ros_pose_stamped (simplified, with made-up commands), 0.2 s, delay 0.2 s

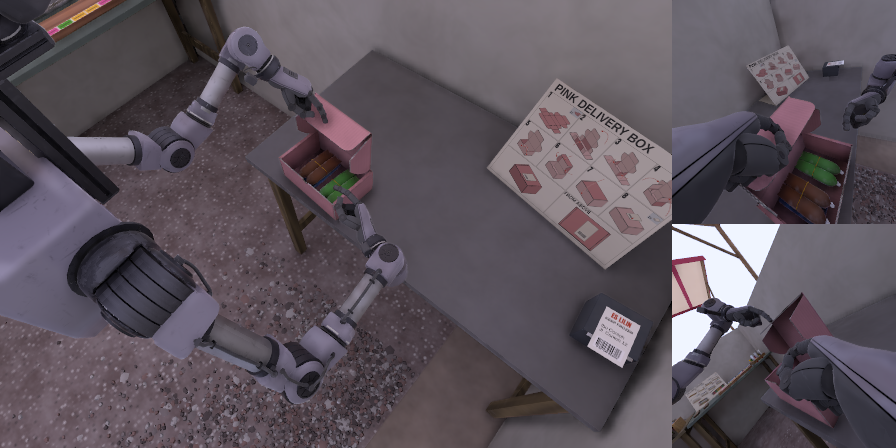R 439 -193 934, -28 94 -20, 94 31 16, 0, tips 32 78 94, 26 110 121, 5 40 64, -11 37 59, -27 36 55. L 569 -3 1039, -25 -21 -95, -67 74 1, 0, tips 33 -78 95, 26 -110 121, 5 -40 64, -11 -37 59, -27 -36 55. Base. Camera 89 -558 1810, 33 33 -88, 62 -79 -6
right_pose: {position: {x: 0.4393, y: -0.1933, z: 0.9340}, orientation: {x: -0.410, y: -0.656, z: -0.418, w: 0.476}}
right_gripper: {position: 0.0000}
right_thumb: {thumb_x: 0.0324, thumb_y: 0.0782, thumb_z: 0.0942}
right_index: {index_x: 0.0265, index_y: 0.1102, index_z: 0.1212}
right_middle: {middle_x: 0.0050, middle_y: 0.0401, middle_z: 0.0641}
right_ring: {ring_x: -0.0112, ring_y: 0.0373, ring_z: 0.0586}
right_little: {little_x: -0.0269, little_y: 0.0363, little_z: 0.0546}
left_pose: {position: {x: 0.5686, y: -0.0034, z: 1.0393}, orientation: {x: 0.355, y: -0.920, z: 0.055, w: 0.155}}
left_gripper: {position: 0.0000}
left_thumb: {thumb_x: 0.0327, thumb_y: -0.0782, thumb_z: 0.0946}
left_index: {index_x: 0.0265, index_y: -0.1103, index_z: 0.1209}
left_middle: {middle_x: 0.0050, middle_y: -0.0403, middle_z: 0.0637}
left_ring: {ring_x: -0.0112, ring_y: -0.0372, ring_z: 0.0589}
left_little: {little_x: -0.0268, little_y: -0.0362, little_z: 0.0546}
base: {forward: 0.0000, left: 0.0000, turn_left: 0.000}

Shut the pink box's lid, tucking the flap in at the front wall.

right_pose: {position: {x: 0.4985, y: -0.2332, z: 0.9578}, orientation: {x: -0.426, y: -0.646, z: -0.342, w: 0.533}}
right_thumb: {thumb_x: 0.0325, thumb_y: 0.0779, thumb_z: 0.0940}
right_index: {index_x: 0.0267, index_y: 0.1107, index_z: 0.1210}
right_middle: {middle_x: 0.0050, middle_y: 0.0401, middle_z: 0.0640}
right_ring: {ring_x: -0.0110, ring_y: 0.0374, ring_z: 0.0589}
right_little: {little_x: -0.0266, little_y: 0.0362, little_z: 0.0549}
left_pose: {position: {x: 0.5686, y: -0.0033, z: 1.0375}, orientation: {x: 0.355, y: -0.920, z: 0.051, w: 0.156}}
left_thumb: {thumb_x: 0.0336, thumb_y: -0.0784, thumb_z: 0.0945}
left_index: {index_x: 0.0263, index_y: -0.1102, index_z: 0.1210}
left_middle: {middle_x: 0.0050, middle_y: -0.0403, middle_z: 0.0638}
left_ring: {ring_x: -0.0110, ring_y: -0.0372, ring_z: 0.0590}
left_little: {little_x: -0.0266, little_y: -0.0363, little_z: 0.0546}
base: {forward: 0.0001, left: -0.0002, turn_left: 0.000}
